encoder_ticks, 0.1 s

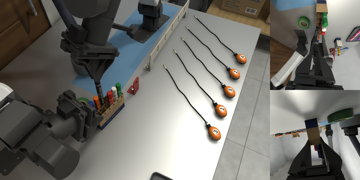R joints 3 -31 156 47 22 -80, 191 -153 63, 2 93 -38, -100 2 1, 34. L joints 71 12 83 52 76 -27, 177 -106 174, -5 -57 -82, 98 -19 7, 12. Camera 451 -304 571, -36 45 -82, 80 60 -2
2077,1690,3822,2580,2302,1141,34,2856,2183,2997,2641,2916,1743,12

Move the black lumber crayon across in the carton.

2077,1690,3822,2580,2302,1141,33,2849,2201,2978,2656,2904,1740,8
